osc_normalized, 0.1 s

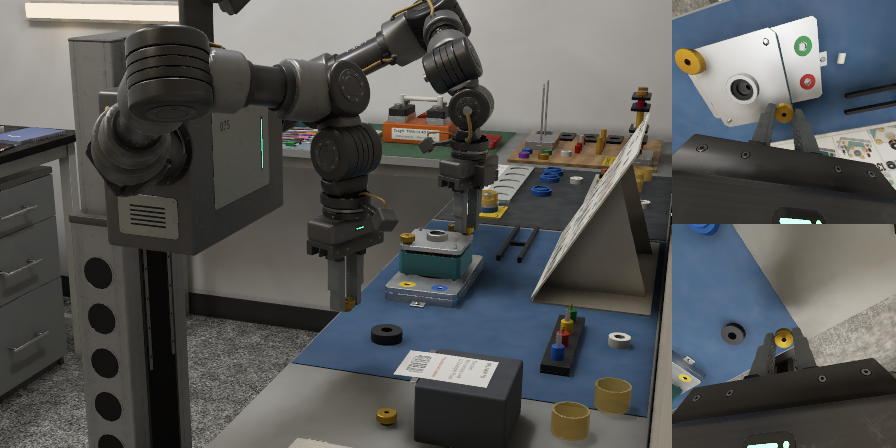R 461 -331 103, 0 0 -100, -31 -95 0, 24. L 524 101 103, 0 0 -100, 42 91 0, 25. Base. Camera 908 -1486 566, -36 89 -28, 93 37 0

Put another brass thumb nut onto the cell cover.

[0.000, 0.000, 0.000, 0.000, 0.000, 0.000, 0.64, 0.002, -0.002, 0.001, 0.000, 0.001, -0.348, 0.63, 0.000, 0.000, 0.000]
